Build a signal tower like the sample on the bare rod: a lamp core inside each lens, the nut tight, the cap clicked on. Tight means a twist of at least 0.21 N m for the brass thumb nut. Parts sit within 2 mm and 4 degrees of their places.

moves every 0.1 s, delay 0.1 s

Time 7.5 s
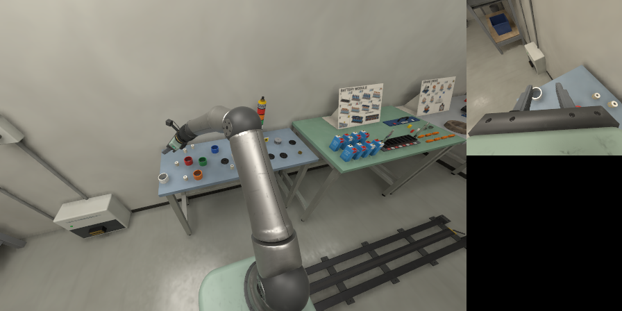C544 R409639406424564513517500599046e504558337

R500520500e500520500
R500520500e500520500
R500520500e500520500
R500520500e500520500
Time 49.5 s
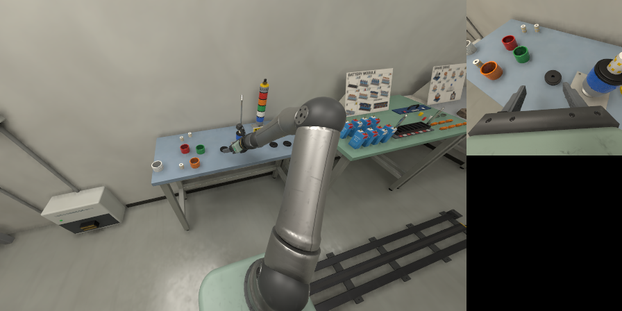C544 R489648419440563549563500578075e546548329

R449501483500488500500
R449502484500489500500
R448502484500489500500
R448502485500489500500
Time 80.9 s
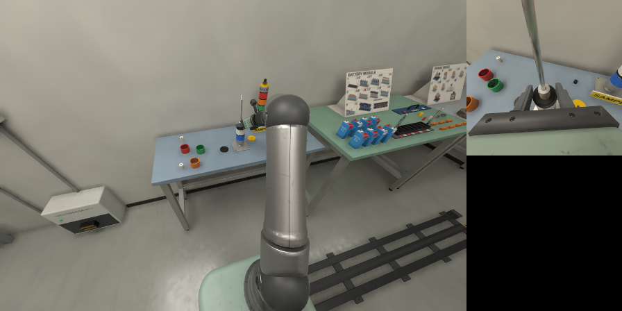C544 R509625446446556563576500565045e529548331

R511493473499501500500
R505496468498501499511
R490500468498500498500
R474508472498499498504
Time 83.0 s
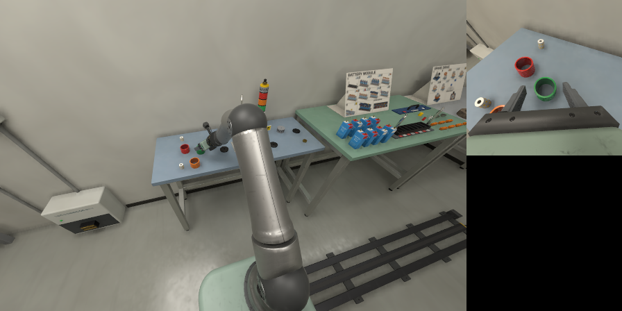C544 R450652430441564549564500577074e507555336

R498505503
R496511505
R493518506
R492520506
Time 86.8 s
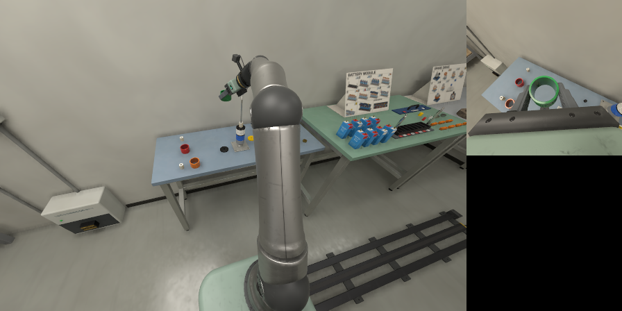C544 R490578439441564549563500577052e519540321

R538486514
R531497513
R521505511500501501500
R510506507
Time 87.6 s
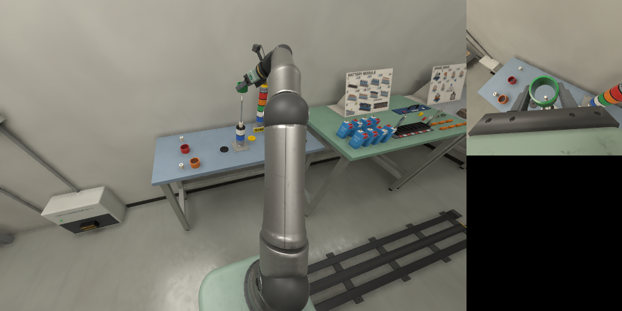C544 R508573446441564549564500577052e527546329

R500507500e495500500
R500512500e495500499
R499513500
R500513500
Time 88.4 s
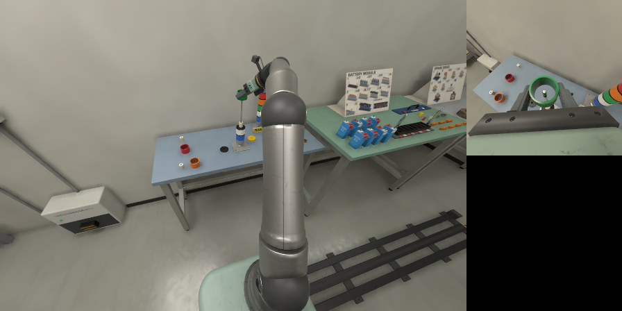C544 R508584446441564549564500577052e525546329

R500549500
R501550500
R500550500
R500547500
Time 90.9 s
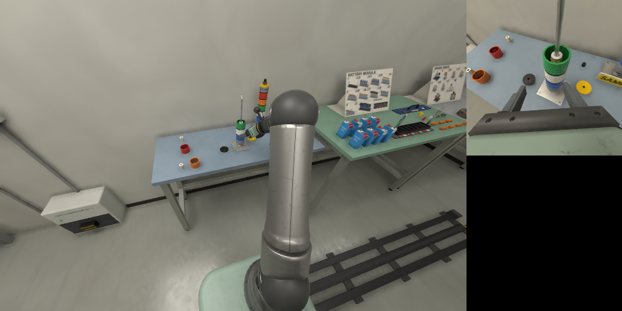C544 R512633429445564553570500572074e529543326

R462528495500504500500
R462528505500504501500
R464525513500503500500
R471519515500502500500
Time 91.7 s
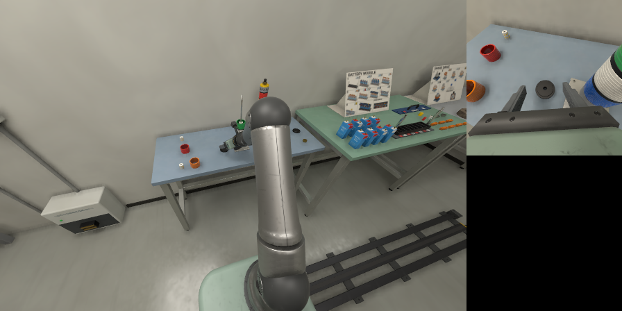C544 R487651432450564558576500565074e519550333

hold
R499506502
R497513505
R494520507
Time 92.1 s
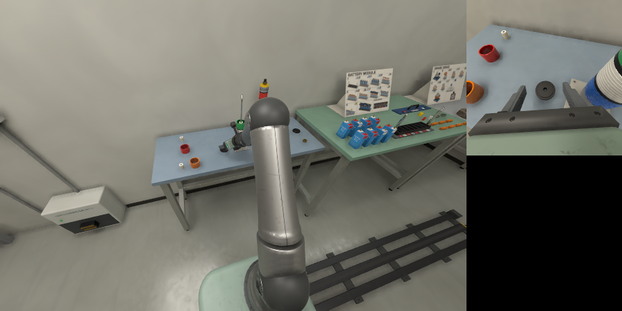C544 R487652433450564559576499565074e519551334

R493522508
R494519507
R496514505
R498507503
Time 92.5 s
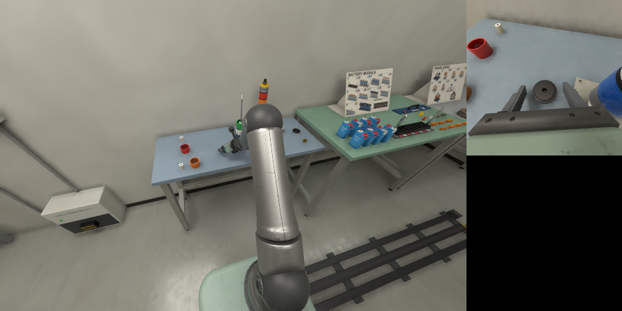C544 R484661436450564558576500565074e517558340

hold
hold
R500500500500500500472
hold
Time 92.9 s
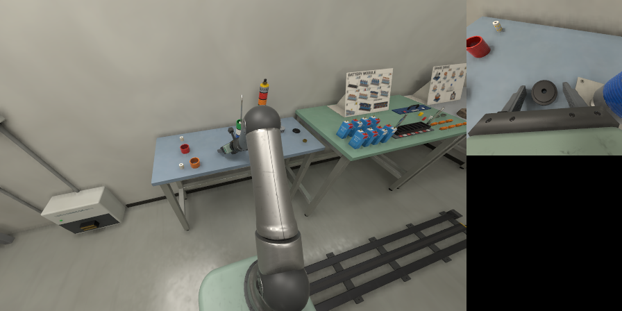C544 R484663437450564558576500565074e517559341

hold
hold
R500498500500500500490
R500489500500500500490
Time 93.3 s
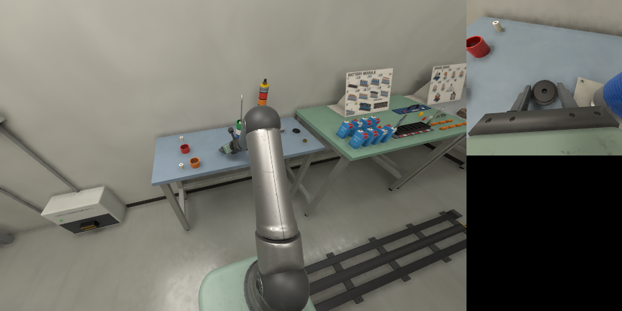C544 R484663437450564558576500565052e517559341

R500478499500500500490
R501468498
R502462498
R503459498500500501500
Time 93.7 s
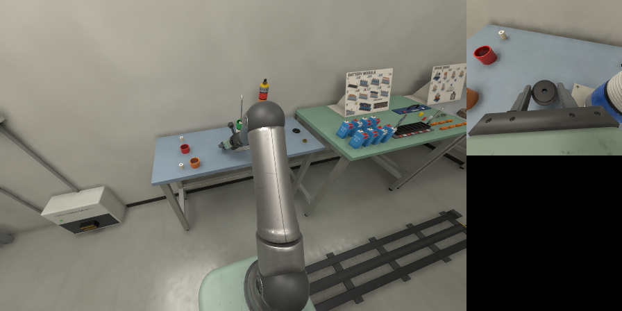C544 R484652436450564559576500565052e518554337

R503459497
R504459497
R504459496501501500500
R505459496
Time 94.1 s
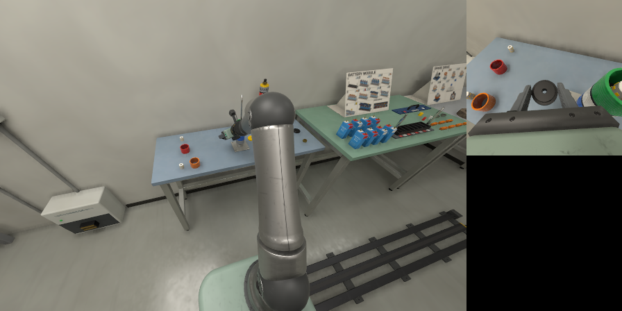C544 R485634435450563559576500565052e519545328

R506459496
R508458497500500501500
R507458496501500501500
R509457496501501501500
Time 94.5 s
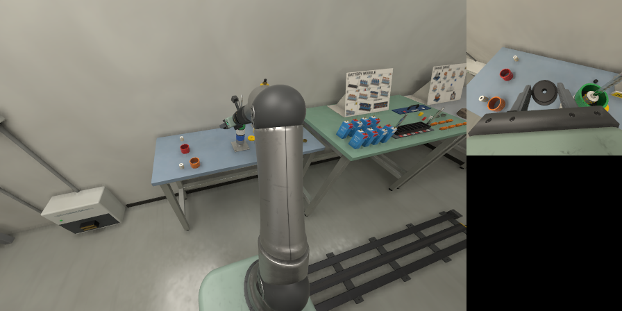C544 R488615433450563560577500564052e519538318

R510457496
R511457497501500501500
R511456499
R514456500501500501500
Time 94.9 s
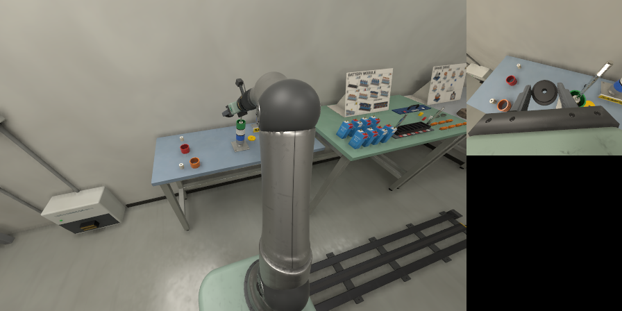C544 R493596431450561561577500563052e520534310

R516455502501501501500
R519457507
R521461514500500500500
R522475522499499499500
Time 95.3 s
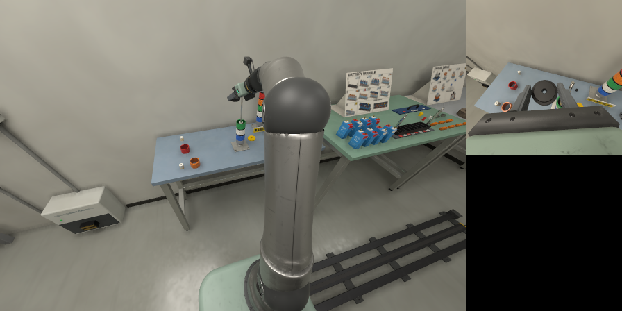C544 R500577433450560562578500563052e521532307

R520488528498499498500
R515500528498499498500
R510507521498499498500
R505506511499499499500
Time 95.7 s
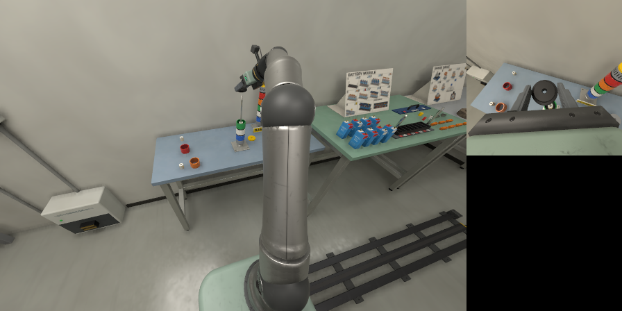C544 R508573444450564559577500564052e523539319

R501502504
hold
hold
R500507500
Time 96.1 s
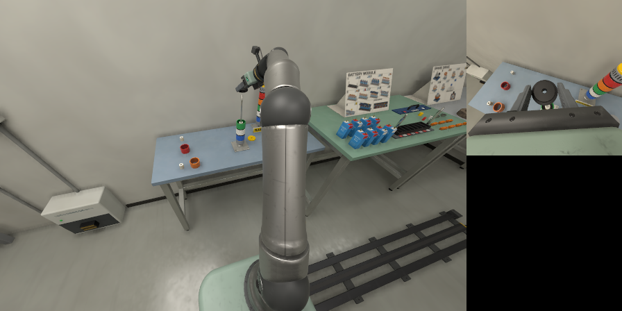C544 R509574446450564558576500565052e524541323

R499513500
R499514500
R500513500
R500520500
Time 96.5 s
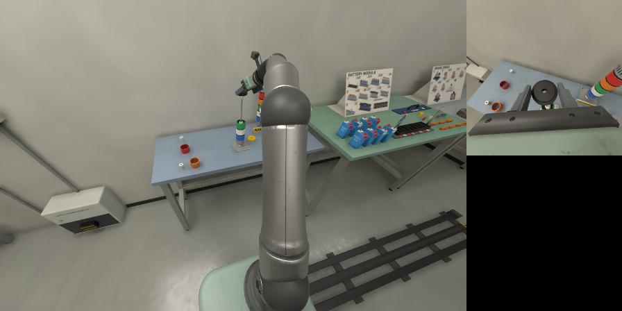C544 R509579446450564558576500565052e524541323

R500530500
R500541500
R500548500e498505507
R500552500
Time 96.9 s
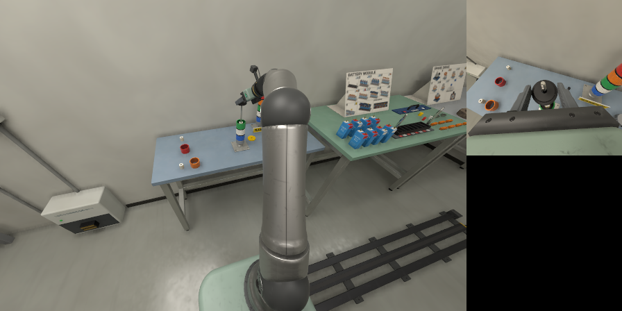C544 R509594446450564558576500565052e524542323

R500550500
R500542500
R500532500
R500520500
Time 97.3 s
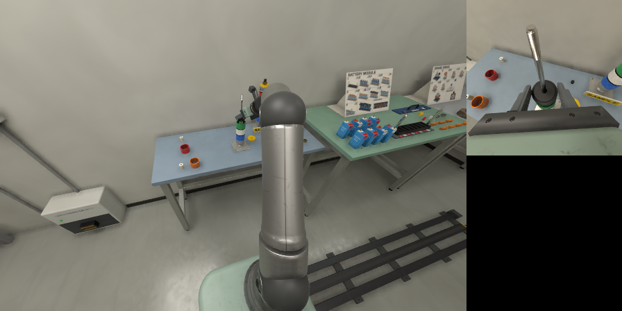C544 R509614446450564558576500565052e524545328

R500512500
R500505500
hold
R500501500
hold
R500501500500500500522
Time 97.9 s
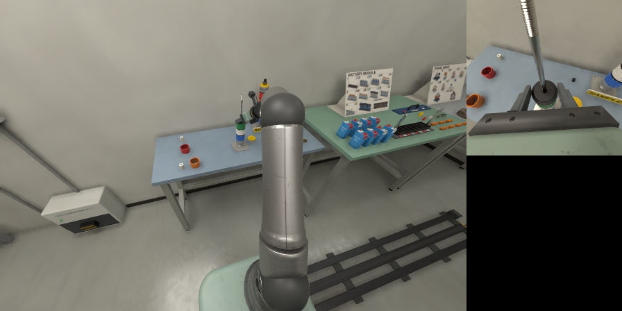C544 R509618446450564559576500565052e525546329

hold
hold
hold
R501499499
R505496492
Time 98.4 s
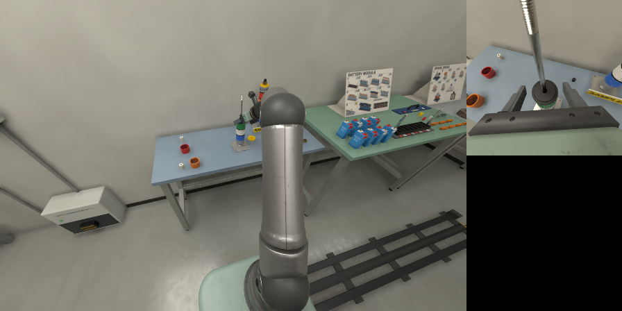C544 R509618446450564559576500565074e525546329

R510493483500500500495
R507492472
R499493465500499500490
R484498462500497500500
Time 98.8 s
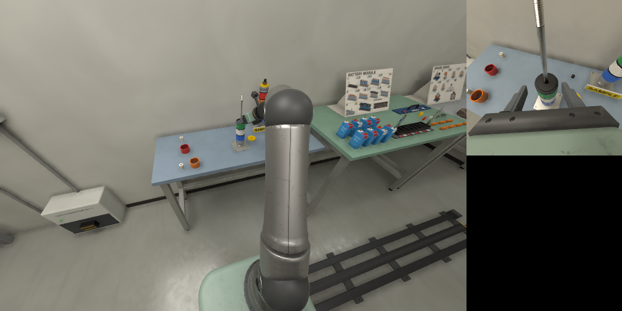C544 R511616439450564559576500565069e526542323

R471505465500496500492
R460512470500496500500
R456516474500496500493
R454519477499495500500
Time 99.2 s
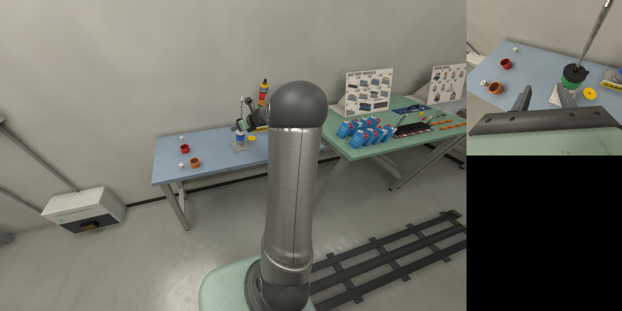C544 R500618424448563557573499568051e524535313

R454520479499494500495
R455521481500494500500
R455521482500495500497
R454521482500495500500
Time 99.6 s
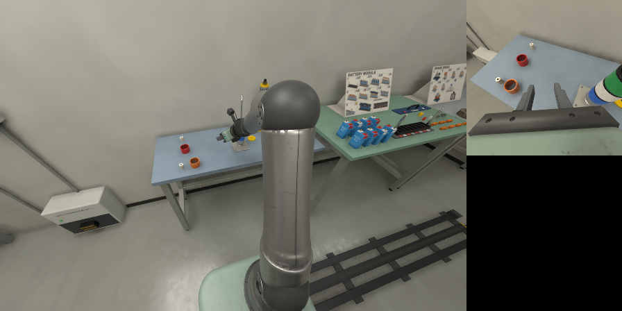C544 R480626415443564552567500574039e520535312

R454522482500494501500
R454523482500494500500
R455523483500494500497
R454522483500494500500e480510511
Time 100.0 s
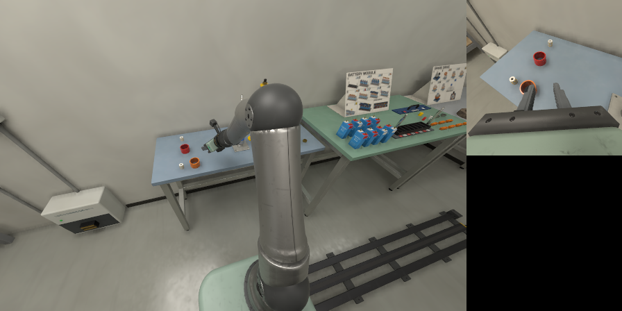C544 R460636407439564547561500579036e515537316

R455523483500494500500e478512510
R456522483500494500500e478513510
R460520485499495500500
R468516488500496500500
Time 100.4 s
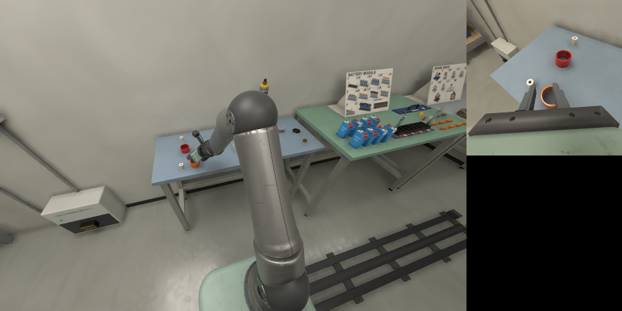C544 R440646400435564541553500585033e506542321

R478511492500497500500
R489505496
R497501499
hold
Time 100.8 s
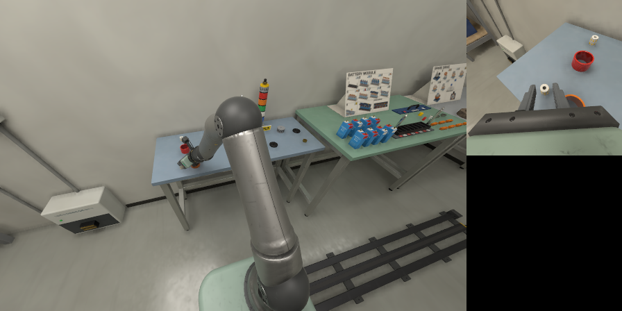C544 R430651396433564538550500587033e501546323

hold
R498506501
R495513502
R492519504
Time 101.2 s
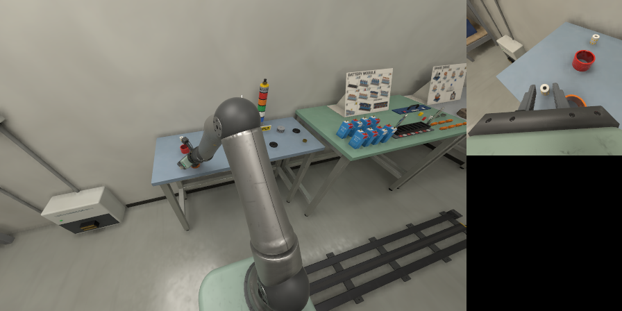C544 R429653396433564538550500587033e500546324

R492520506
R493519505
R494514503
R496507501
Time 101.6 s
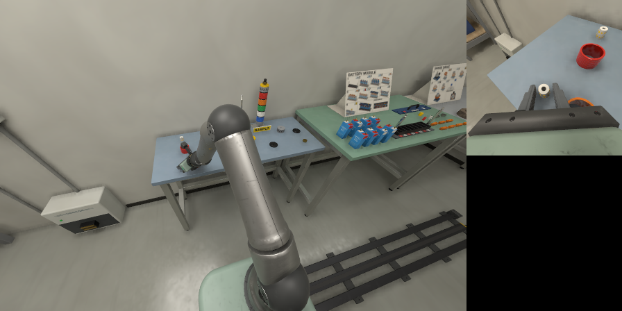C544 R425661398433564538550500587033e496552328

hold
hold
R501500500500500500481
hold
hold
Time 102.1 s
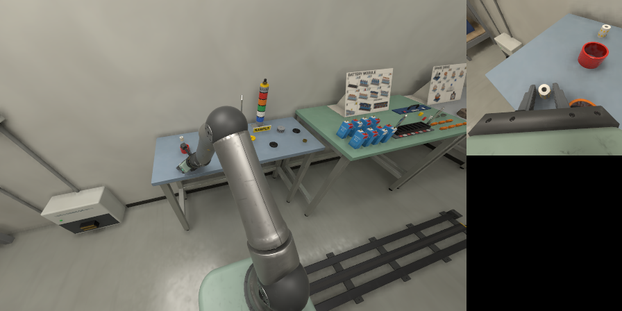C544 R425662398433564538550500587021e494554329

hold
R500498501500500500490
R502490502500500500490
R505480503500500500490
R510473506
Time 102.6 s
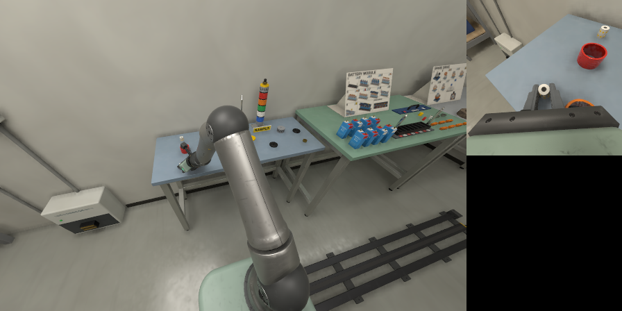C544 R425661399433564538550500587021e495553329

R515470510
R518468512
R519468513501500501500
R520469514
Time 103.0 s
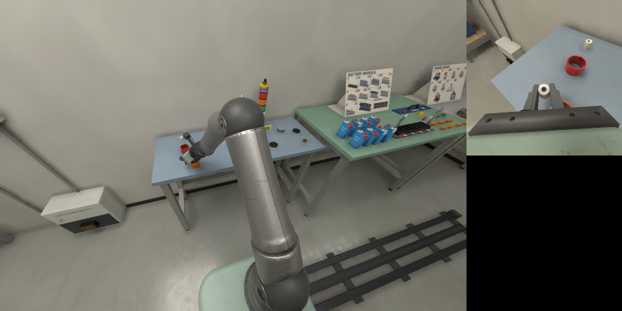C544 R431648403433564538550500587021e503547325

R521470515
R523470515
R523470516500501500500
R523470516500501501500
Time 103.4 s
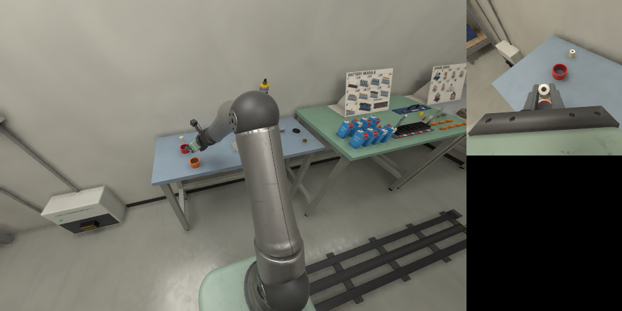C544 R441634409433563539550500587021e509542321

R523470516
R525471516
R525470516
R525470517501501501500
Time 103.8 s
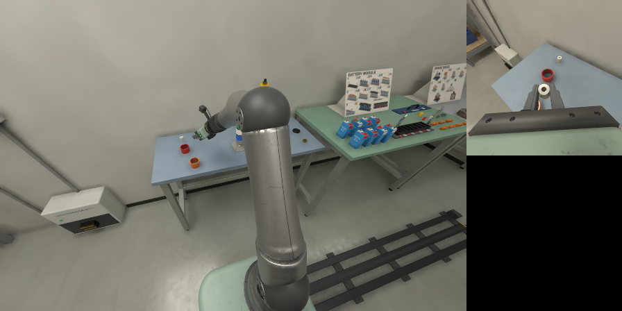C544 R451621416433563539550500586021e512539318

R525470517
R526470517
R527469518
R527470518
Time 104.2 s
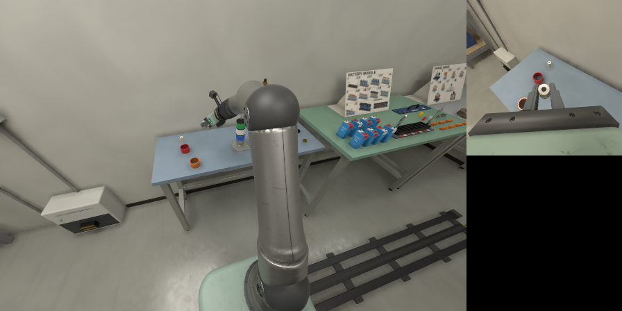C544 R463608423433562540551500586021e516538317

R528470518500501500500
R529470518
R529470518500501501500
R530470518
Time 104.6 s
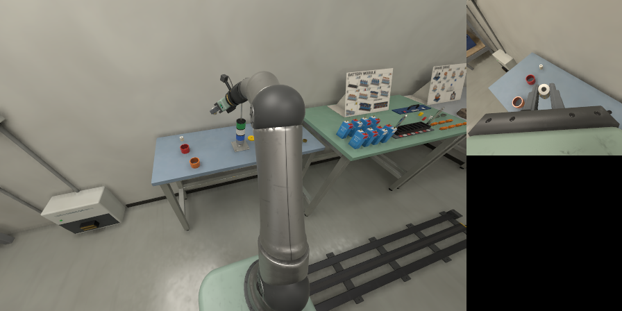C544 R475594431433562541552500585021e519539319

R532470519501501500500
R533471519
R535473519500502500500
R538476518499503499500
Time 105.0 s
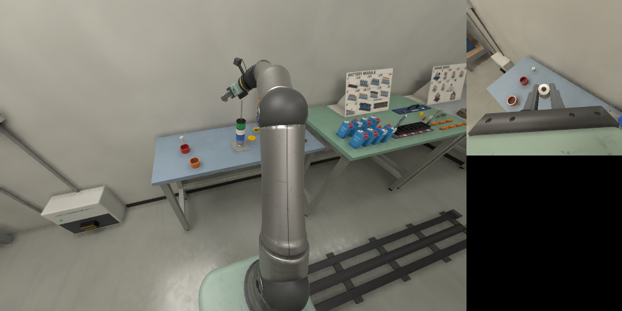C544 R489581439433562542553500585021e523542324

R538481515499502499500
R532492511499502499500
R523499507499502498500
R512500503
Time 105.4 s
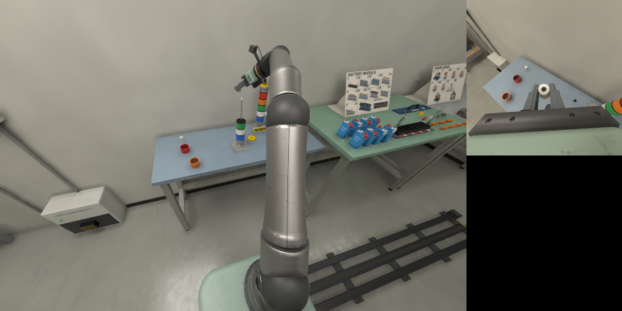C544 R505573445436563543556500583021e529548331

hold
hold
hold
hold
hold
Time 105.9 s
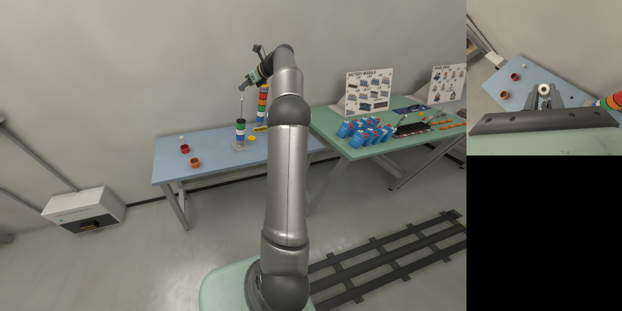C544 R508573446437564543557500582021e530549332

R500507500
R500514500
R499515500
R500512500
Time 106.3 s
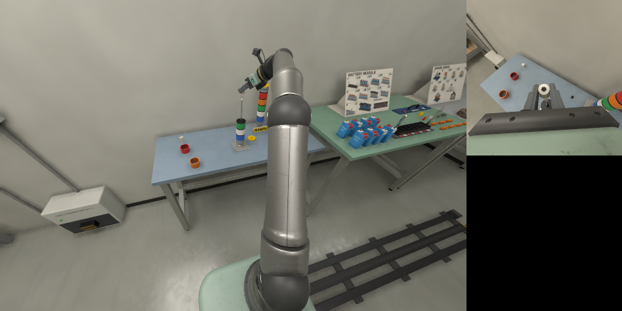C544 R508577446437564543557500582021e530549332

R500517500
R500527500
R500538500
R501545500
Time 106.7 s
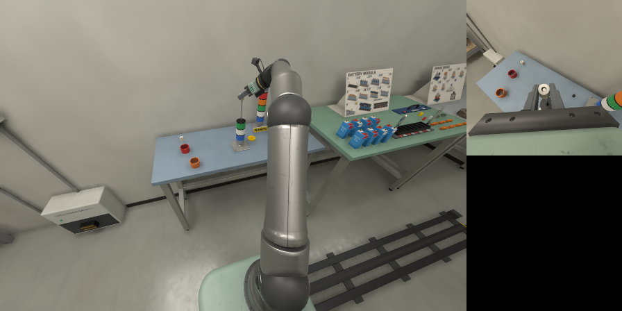C544 R508587446437564543557500582021e530548332

R500549501
R500548500e498506506
R500539500
R500529500
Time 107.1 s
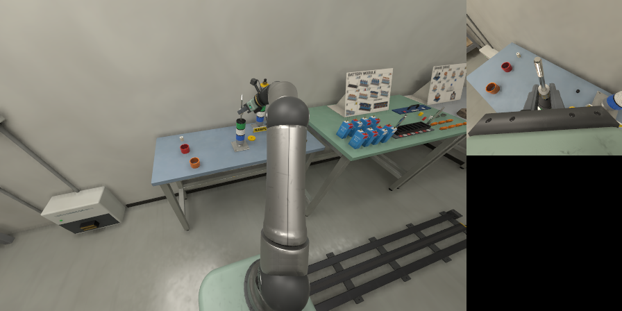C544 R508608446437564543557500582021e530550333

R500518500
R500510500
R500505500
R500503500500500500525
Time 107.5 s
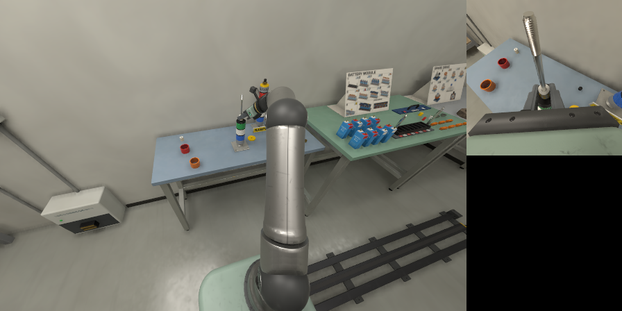C544 R508615446437564543557500582021e530552335

hold
hold
hold
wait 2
R508497493
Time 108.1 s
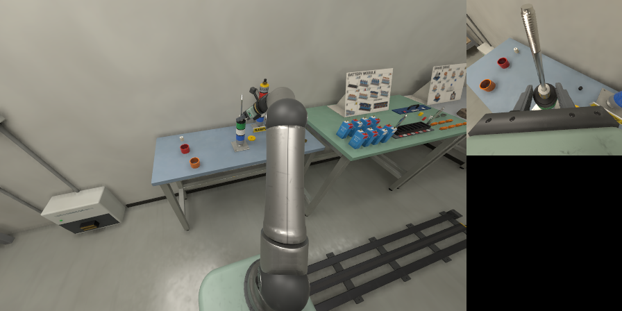C544 R508615446437564543557500582046e530552335

R517495486500501500510
R521495476500502500500
R516501469499503500514
R500508465499503499500
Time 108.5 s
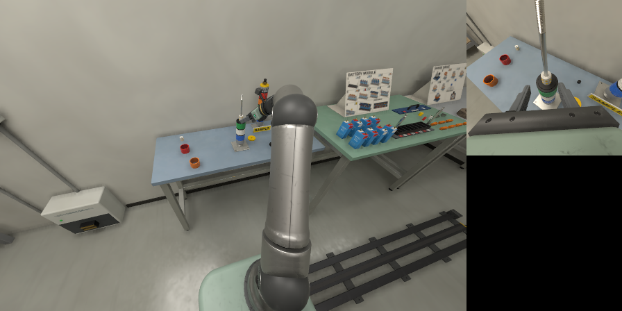C544 R514614438438564545558500581065e532547330

R483516464499503499505
R469521467500502499500
R462523471
R458523475499501500500
